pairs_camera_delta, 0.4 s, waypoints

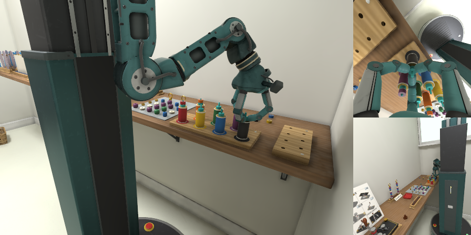R 199 10 565, -2 93 36, -98 -10 19, 12, tips 0 -14 136, 13 7 136, -12 7 136. Base. Camera 278, 3 -93 -36

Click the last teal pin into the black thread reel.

position x=+0 y=+1 z=+1 grip=+4 thumb thumb_x=+0 thumb_y=-3 thumb_z=+0 index index_x=+2 index_y=+1 index_z=+1 middle middle_x=-3 middle_y=+1 middle_z=+1 | base forward=+0 left=+0 turn_left=+0.0
